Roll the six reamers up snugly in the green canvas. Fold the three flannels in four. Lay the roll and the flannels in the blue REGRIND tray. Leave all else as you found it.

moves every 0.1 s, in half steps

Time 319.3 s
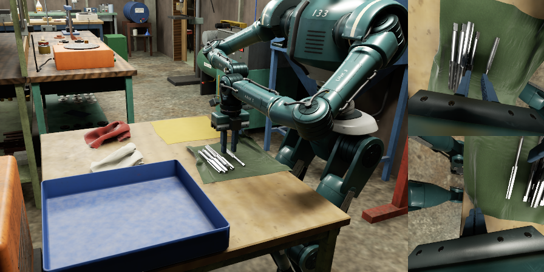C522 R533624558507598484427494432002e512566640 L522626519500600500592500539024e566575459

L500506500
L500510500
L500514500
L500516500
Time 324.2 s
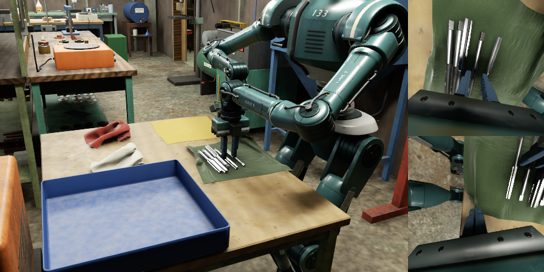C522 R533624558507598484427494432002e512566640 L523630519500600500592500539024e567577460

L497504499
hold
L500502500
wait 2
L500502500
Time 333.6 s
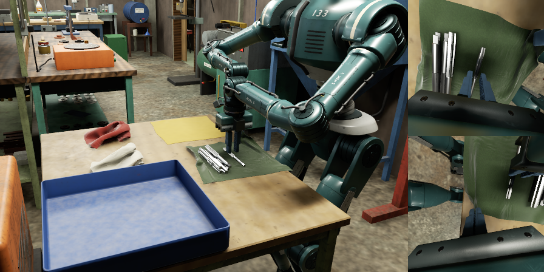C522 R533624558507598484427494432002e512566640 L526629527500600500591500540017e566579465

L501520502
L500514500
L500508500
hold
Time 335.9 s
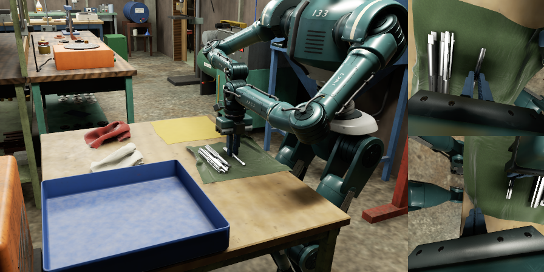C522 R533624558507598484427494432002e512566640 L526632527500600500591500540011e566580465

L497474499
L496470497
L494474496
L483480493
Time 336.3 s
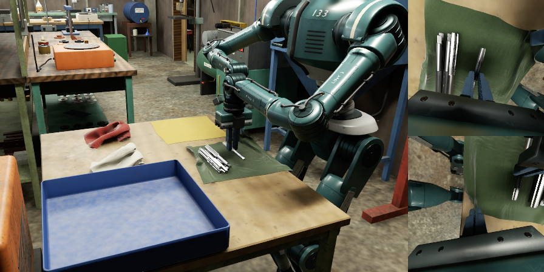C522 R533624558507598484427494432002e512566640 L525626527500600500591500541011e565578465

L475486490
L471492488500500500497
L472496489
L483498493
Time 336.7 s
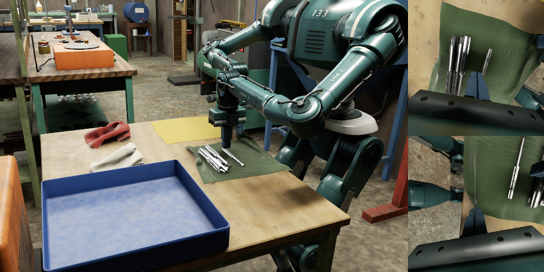C522 R533624558507598484427494432002e512566640 L520624524500600500591500541002e563576465

L495498498500500500497
hold
L500500500500500500522
L503502501
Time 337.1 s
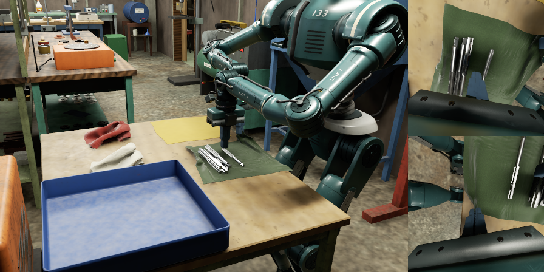C522 R533624558507598484427494432002e512566640 L519624524500600500591500540000e563576465

L505502502
L509504504
L512506505
L514506506
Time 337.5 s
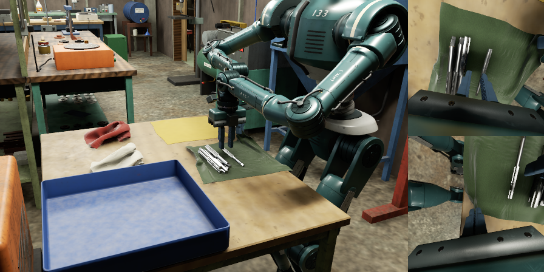C522 R533624558507598484427494432002e512566640 L521625525500600500591500541022e563577465

L516506505
L517506507
L515508508
L510514506
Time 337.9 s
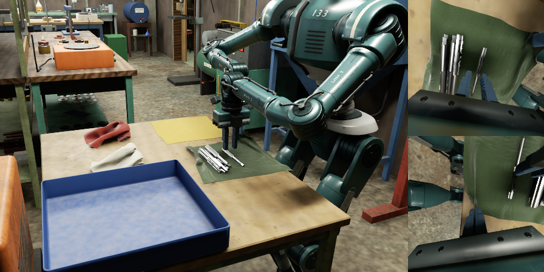C522 R533624558507598484427494432002e512566640 L524626526500600500591500541022e565578465

L506518504
L505520502
L503520501
L500520500
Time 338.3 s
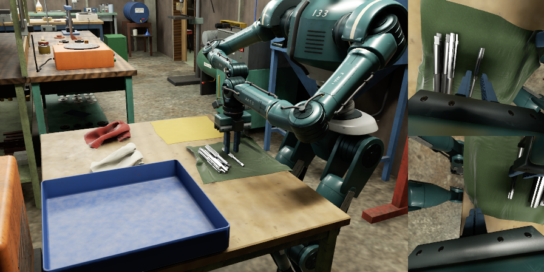C522 R533624558507598484427494432002e512566640 L525630527500600500591500540022e566580465

L500518500
L500512500
L500506500
L500504500
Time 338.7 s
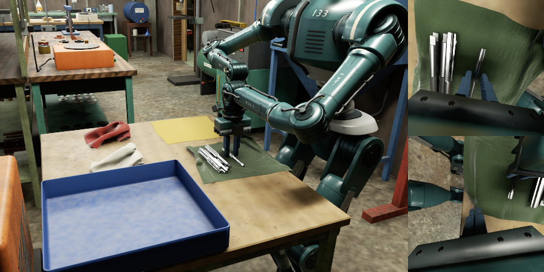C522 R533624558507598484427494432002e512566640 L525633527500600500591500540022e566581465

hold
hold
hold
L500498500500498500496
hold
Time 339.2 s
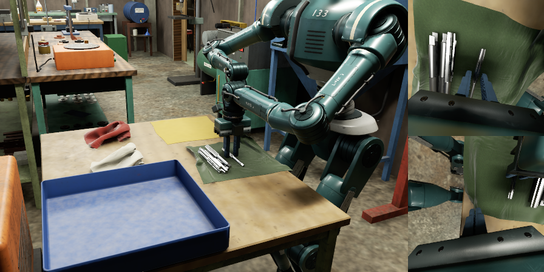C522 R533624558507598484427494432002e512566640 L525633527500600500591500541019e567581466

L500500500500500500496
hold
L500500500500500500496
L500500500
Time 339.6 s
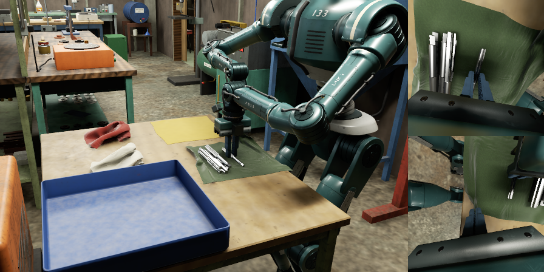C522 R533624558507598484427494432002e512566640 L525633527500600500591500541011e567581466

L500500500500500500497
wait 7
L500496500
L500492500
L500484500
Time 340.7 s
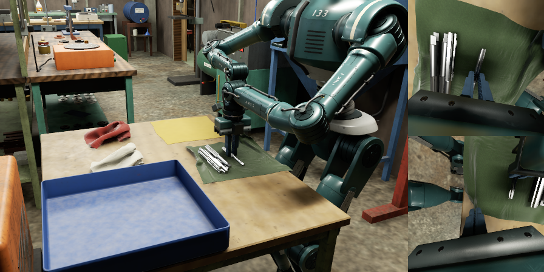C522 R533624558507598484427494432002e512566640 L525632527500600500591500541011e566580465

L500478500
L497476499
L497474499
L489478496
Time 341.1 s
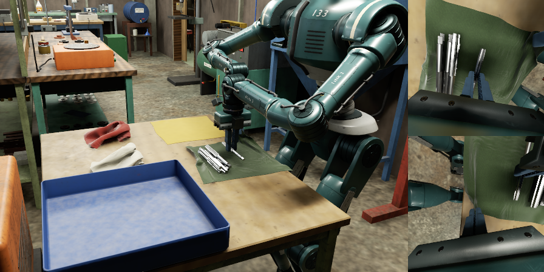C522 R533624558507598484427494432002e512566640 L525627527500600500591500541011e565579465

L481484494
L475488490498500501500
L471490488
L469494487
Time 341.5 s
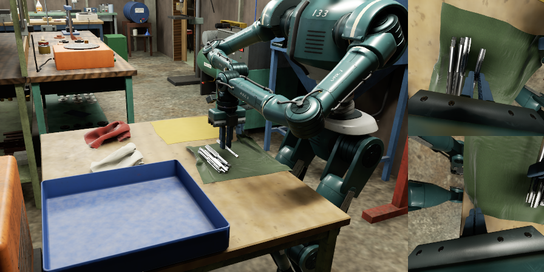C522 R533624558507598484427494432002e512566640 L519625524500600499591500541011e563577465

L469496487
L469500487
L469502487
L470504488
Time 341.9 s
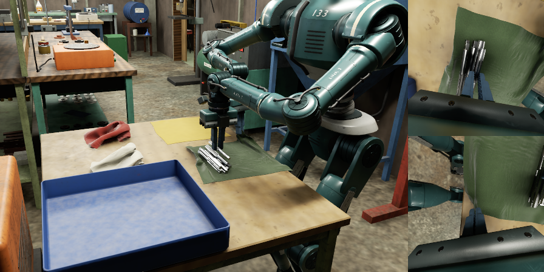C522 R533624558507598484427494432002e512566640 L513625522500600500591500541011e561575466

L473504491
L483506493
L491508496
L496508497
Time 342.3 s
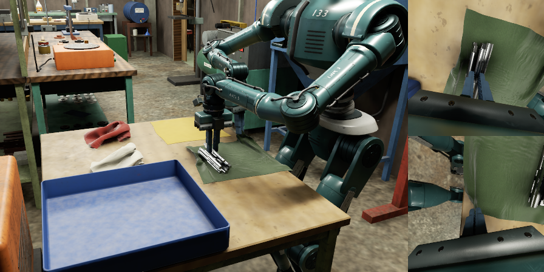C522 R533624558507598484427494432002e512566640 L509626520500600500591500541011e560574467

L500506500
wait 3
L500500500
hold
hold
L500502500
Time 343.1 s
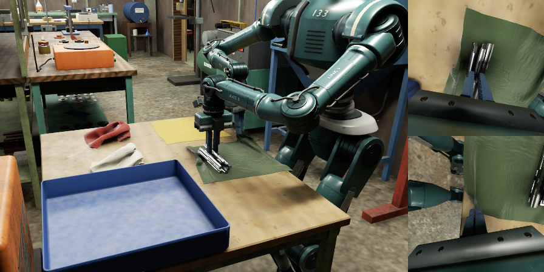C522 R533624558507598484427494432002e512566640 L509627520500600500591501541011e560574467

hold
L500500500
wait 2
L500500500500502500504
hold
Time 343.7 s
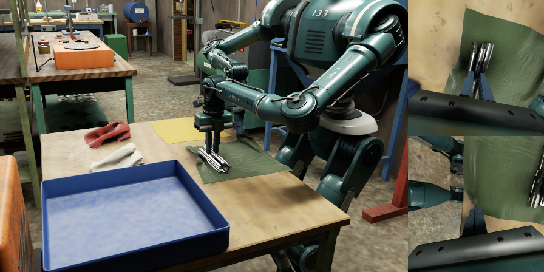C522 R533624558507598484427494432002e512566640 L509627520500600500592501540015e560574467

L500500500500500500500
hold
hold
hold
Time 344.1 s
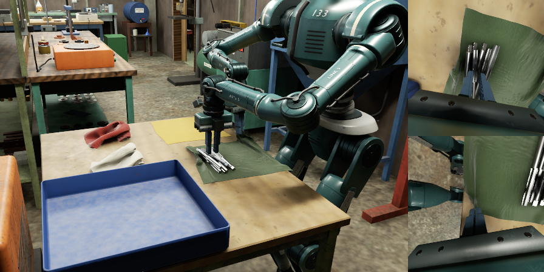C522 R533624558507598484427494432002e512566640 L509627520500600500591501541015e560574467

hold
hold
L500496500500500500527
L500492500
L499484498
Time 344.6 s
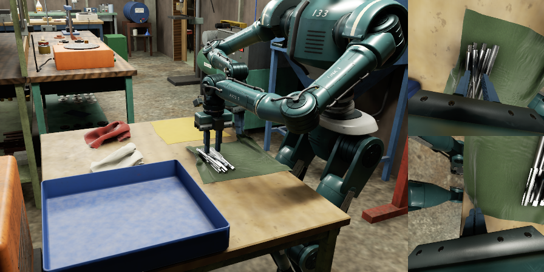C522 R533624558507598484427494432002e512566640 L509626520500600500591500541032e560574467

L499478494500498500500
L499474485500492500500
L500476478500486500500
L500476473502482499500
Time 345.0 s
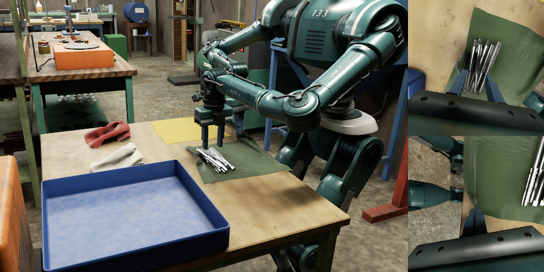C522 R533624558507598484427494432002e512566640 L509621517499600500588501547042e560573464

L499478471502482499500
L497484477500486500500
L497490486500492500500
L499496494
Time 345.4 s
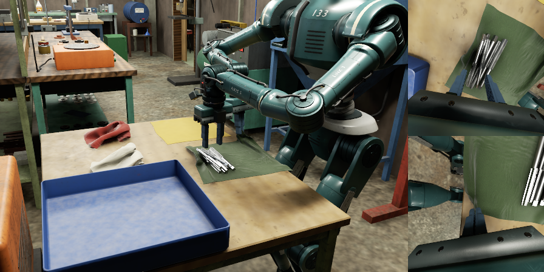C522 R533624558507598484427494432002e512566640 L509618513500600500584500555042e562572461

hold
hold
L499504503
L498506505
L496512511500502500500
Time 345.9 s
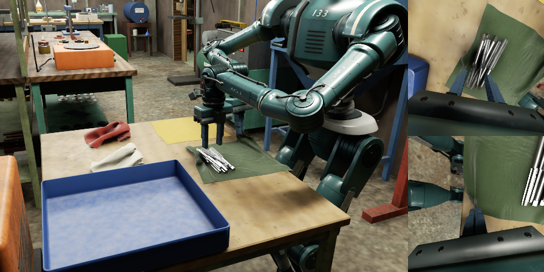C522 R533624558507598484427494432002e512566640 L508618513500600500584500554042e562572462

L495516516500504500500
L494520519
L491520518500504500500
L493520517500504500500
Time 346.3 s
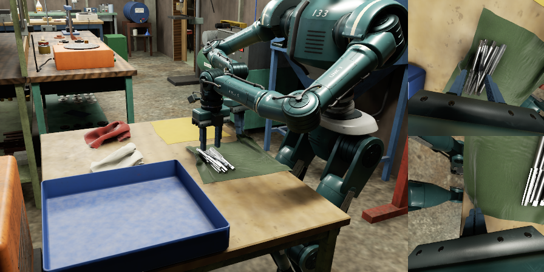C522 R533624558507598484427494432002e512566640 L507622516500600500585500553042e560573465

L495520516500504500500
L496520511
L497516504
L498510501
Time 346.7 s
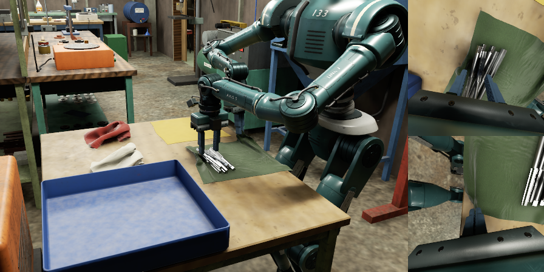C522 R533624558507598484427494432002e512566640 L506626519500600500586500551042e560574468

L500506500
hold
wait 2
L500500500
L500502500
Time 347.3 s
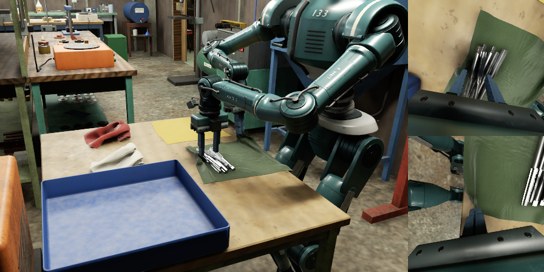C522 R533624558507598484427494432002e512566640 L506627519500600500586500551042e560575468

L498504501
L500506500
L501506502
L501506502
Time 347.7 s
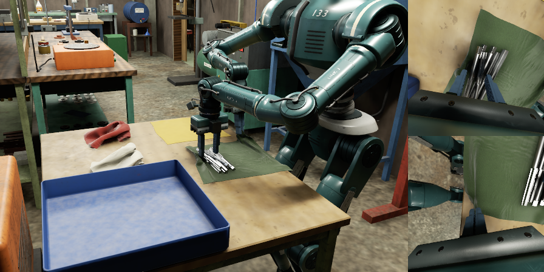C522 R533624558507598484427494432002e512566640 L506628519500600500586500551042e560575468

L501506502
L500506500
L500506500
L500504500
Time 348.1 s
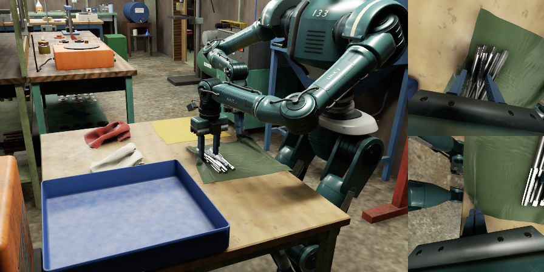C522 R533624558507598484427494432002e512566640 L506629519500600500586500551042e560575468

L500502500
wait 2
L500500500499500498497
L500500500499502498496
hold
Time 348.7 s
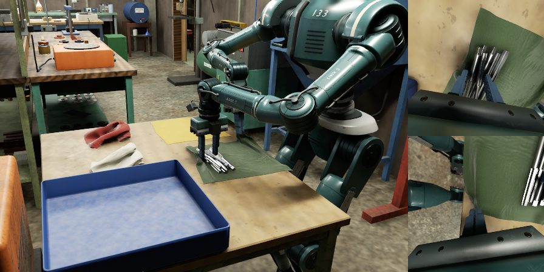C522 R533624558507598484427494432002e512566640 L506630519501600500586500550038e560575469

L500500500500502500497
hold
L500500500500502500497
hold
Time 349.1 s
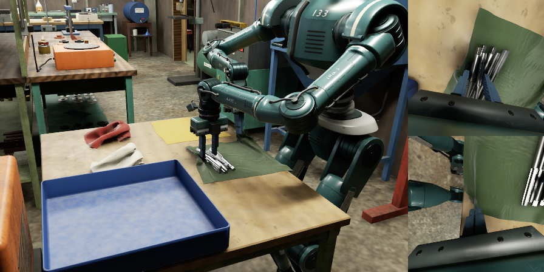C522 R533624558507598484427494432002e512566640 L506630519501600500587500549032e560575469

L500500500500502500497
hold
L503500501500502500497
hold
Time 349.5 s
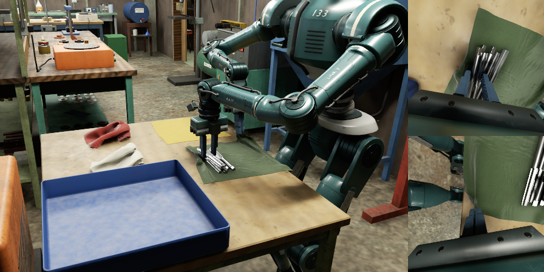C522 R533624558507598484427494432002e512566640 L506630519501600500588500548026e560575468

L500502500500502500497
L500502500
L500500500500502500497
hold
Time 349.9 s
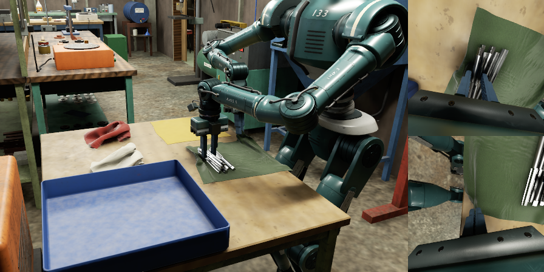C522 R533624558507598484427494432002e512566640 L506630519500600500588500547023e560575468

L501500502500502500500
L501500502498502501496
L503500501500504500500
L503500501500504500500
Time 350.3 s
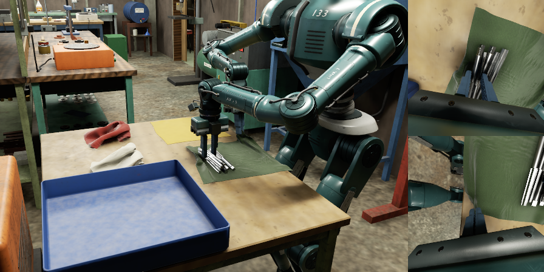C522 R533624558507598484427494432002e512566640 L506630519500600500589500545023e560575468

L500500500500504500500
L500500500500504500509
hold
L503500501500502500500
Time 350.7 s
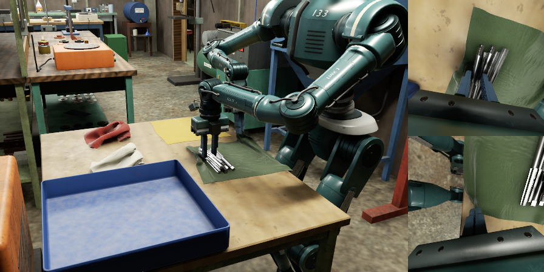C522 R533624558507598484427494432002e512566640 L506630519500600500590500543023e560575468

L503500501500504500500
hold
L500500500499504498500
hold
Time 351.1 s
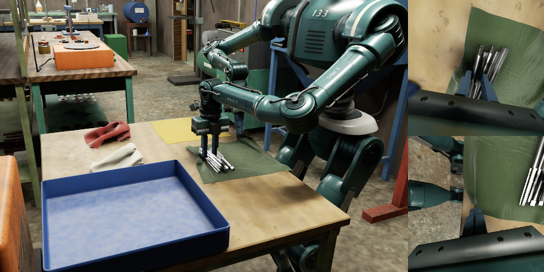C522 R533624558507598484427494432002e512566640 L507630519500600500591500542023e560575468

L501500502500502500500
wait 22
L500500500500500500507
hold
hold
L502498499
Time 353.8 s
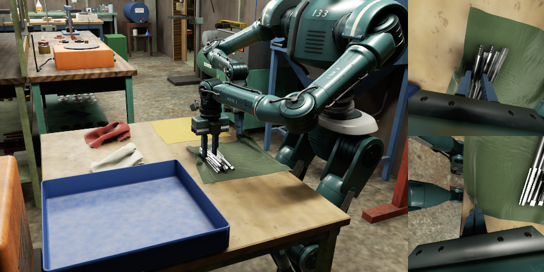C522 R533624558507598484427494432002e512566640 L507630519500600499591500541023e560575468

L500496500
L500494500
L501494502
L503494501500502500500
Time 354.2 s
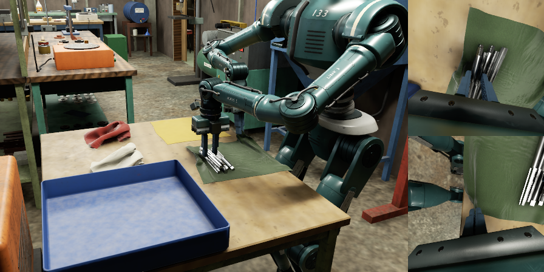C522 R533624558507598484427494432002e512566640 L507629519500600499591500540023e560575468

L504496500
L505496502500502500500
L508498503500504500500
L509500504
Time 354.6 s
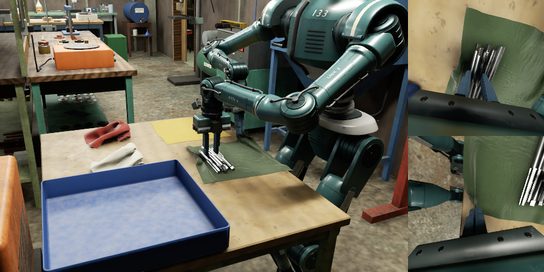C522 R533624558507598484427494432002e512566640 L508628520500600500592500538023e560575467

L511500504502504499500
L508498503
L507498501500502500500
L505500502500502500500
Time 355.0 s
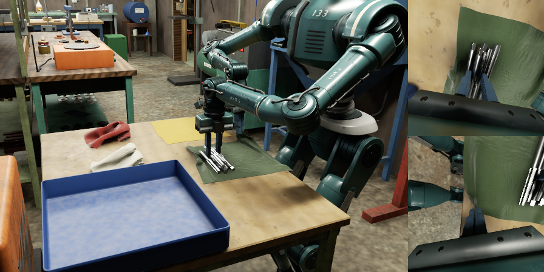C522 R533624558507598484427494432002e512566640 L510628521500600500593500537023e561575467

hold
hold
L500500500500500500507
hold
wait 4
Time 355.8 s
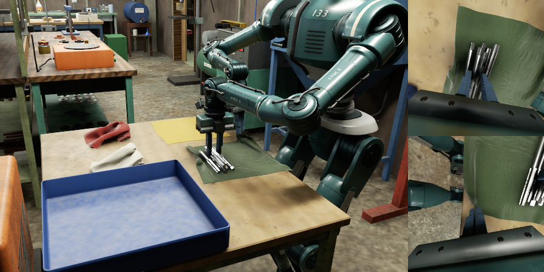C522 R533624558507598484427494432002e512566640 L510629521500600500593500536022e561575467

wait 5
L501502502
hold
L500500500
hold
hold
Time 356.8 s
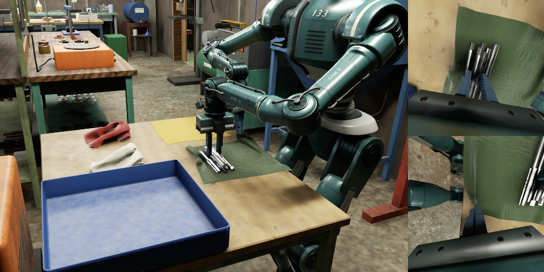C522 R533624558507598484427494432002e512566640 L510629521500600500593500536022e561575467

hold
hold
hold
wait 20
L500500500500500500510
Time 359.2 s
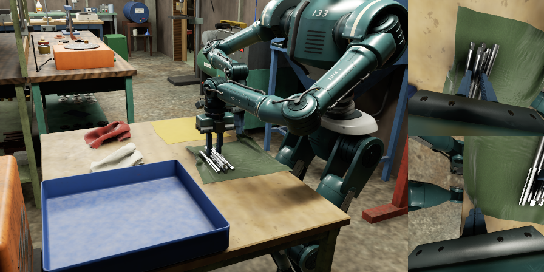C522 R533624558507598484427494432002e512566640 L510629521500600500593500536022e561575467

L500500500500500500505
hold
hold
hold
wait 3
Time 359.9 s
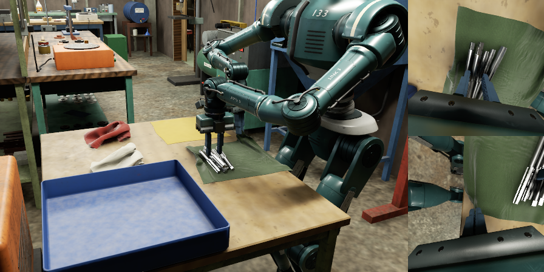C522 R533624558507598484427494432002e512566640 L510629521500600500593500536027e561575467

L500498500500500500515
L500492500
L500484500
L499478498
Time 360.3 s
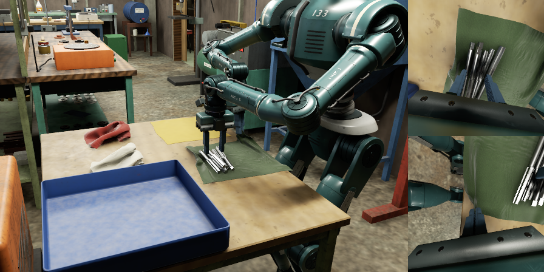C522 R533624558507598484427494432002e512566640 L510627521500600501593500536042e561575466

L498476492500494500500
L497476486500486500500
L498478479500478500500
L497480472498474501500
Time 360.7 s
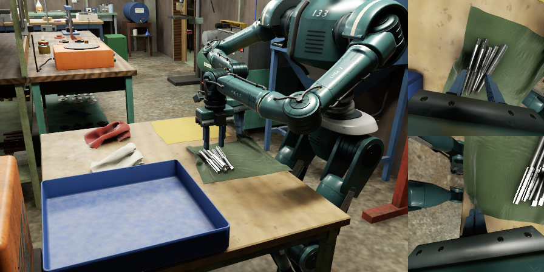C522 R533624558507598484427494432002e512566640 L510621517500600500588500547042e561574464

L496480470498472501500
L495482471500474500500
L496488479500482500500
L498492487499488498500
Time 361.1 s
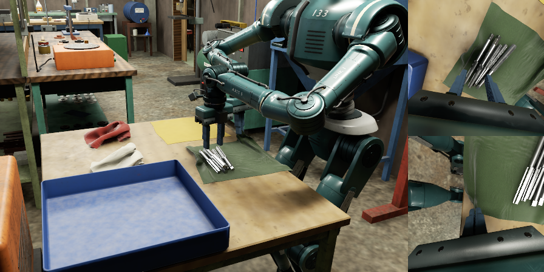C522 R533624558507598484427494432002e512566640 L509618512500600500580500560042e563573461

L499496494
hold
hold
hold
L504502500500502500492
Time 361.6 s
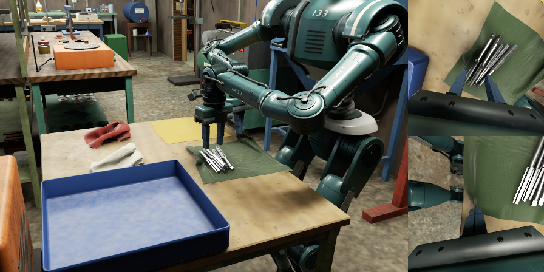C522 R533624558507598484427494432002e512566640 L509618511500600500579500562042e563573461

L509504500500506500500
L516508496501512502500
L522510495501516502500
L528512493500518500500
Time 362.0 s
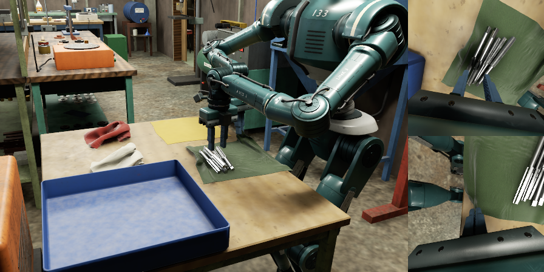C522 R533624558507598484427494432002e512566640 L513619511500600500584500554034e565574459

L529514495500520500500
L529516495500520500500
L529514495500520500500
L528512493500518500500
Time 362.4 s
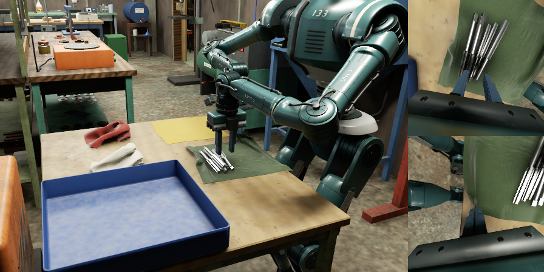C522 R533624558507598484427494432002e512566640 L519622510499600500591501541034e569575455

L526514494500518500500
L521516496500514500500
L513516498500508500500
L506516499
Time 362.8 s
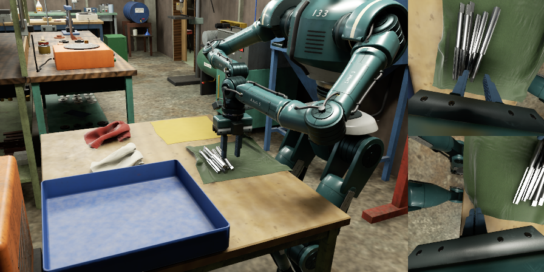C522 R533624558507598484427494432002e512566640 L523625509499600500594501533034e572576453

L502514499
L500510500
L500506500
hold
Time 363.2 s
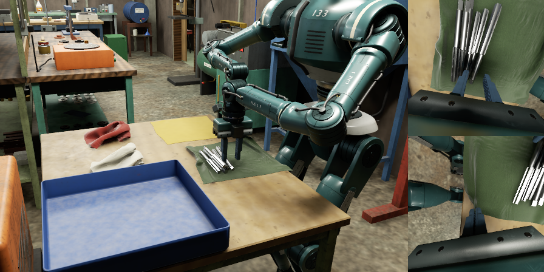C522 R533624558507598484427494432002e512566640 L523628509499600500594501533034e572577453

hold
hold
L500500504500502500492
L501498511
L501494520499502498500
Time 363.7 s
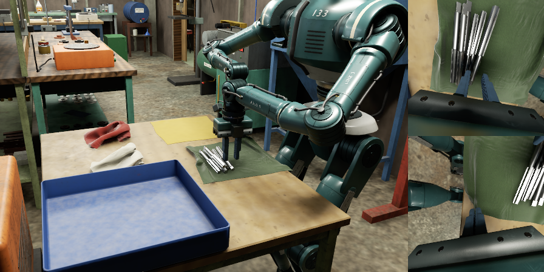C522 R533624558507598484427494432002e512566640 L523627510500600500595500532026e572577454

L503490528499504498500
L504490534502504499500
L503492537502504499500
L499496538500504500500
